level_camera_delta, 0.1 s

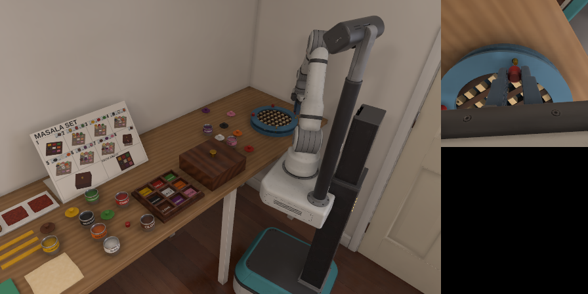R 471 907 1643, -1 100 1, 21 1 -98, 17. Base. Camera 1859, 3 58 81, 100 -5 0

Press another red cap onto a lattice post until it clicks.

R502501499500500499483 B500500500
